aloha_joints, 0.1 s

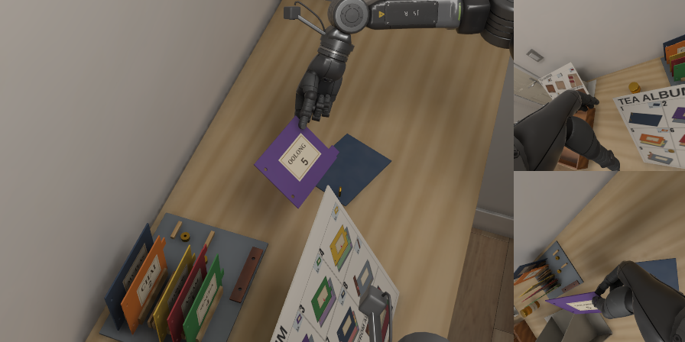R joints 50 87 -42 85 -59 69 -90, 475 -457 176, 35 89 -27, 23 -37 -90, 0, tips 15 42 123, 17 52 124, 6 45 63, -10 43 56, -22 42 51. L joints 90 27 -45 86 51 -106 38, 587 171 318, 0 0 -100, -100 0 0, 96, tips 15 12 123, 21 -106 124, 4 -106 125, -13 -107 122, -28 -104 102. Torso joints 244. Base. Camera 649 405 1116, -6 -63 -78, -99 13 -2
[1.579, 0.466, -0.780, 1.497, 0.882, -1.856, 0.669, 1.00, 0.015, 0.012, 0.123, 0.021, -0.106, 0.124, 0.004, -0.106, 0.125, -0.013, -0.107, 0.122, -0.028, -0.104, 0.102, 0.867, 1.517, -0.735, 1.477, -1.028, 1.205, -1.564, 0.00, 0.015, 0.042, 0.123, 0.017, 0.052, 0.124, 0.006, 0.045, 0.063, -0.010, 0.043, 0.056, -0.022, 0.042, 0.051, 0.244, 0.000, 0.000, 0.000]

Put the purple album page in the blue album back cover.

[1.579, 0.466, -0.780, 1.496, 0.881, -1.855, 0.669, 1.00, 0.015, 0.012, 0.123, 0.021, -0.106, 0.124, 0.004, -0.106, 0.125, -0.013, -0.107, 0.122, -0.028, -0.104, 0.102, 0.781, 1.593, -0.791, 1.400, -0.849, 1.274, -1.637, 0.00, 0.021, 0.072, 0.107, 0.023, 0.023, 0.107, 0.006, 0.045, 0.063, -0.010, 0.044, 0.056, -0.022, 0.042, 0.050, 0.244, 0.000, 0.000, 0.000]
